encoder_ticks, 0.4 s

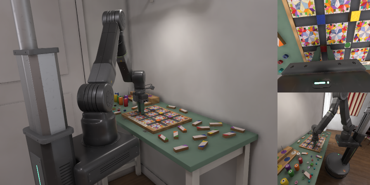R joints -28 50 93 0 38 44, 511 166 31, 0 0 -100, -28 -96 0, 21. Torso joints 475. Base. Camera -456 -707 478, 72 65 -24, 66 -75 -6
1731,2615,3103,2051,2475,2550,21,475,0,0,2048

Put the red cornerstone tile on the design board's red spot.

1731,2616,3103,2050,2474,2551,34,475,0,0,2048
